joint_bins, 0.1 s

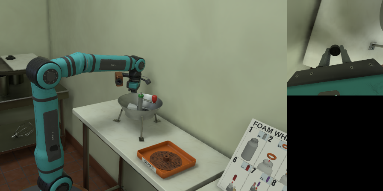R joints -27 -7 106 0 81 -124, 526 240 72, 0 0 -100, -48 -87 0, 31. Camera 67 -1234 725, 31 88 -37, 95 -30 7

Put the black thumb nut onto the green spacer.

131 127 121 128 136 121 31
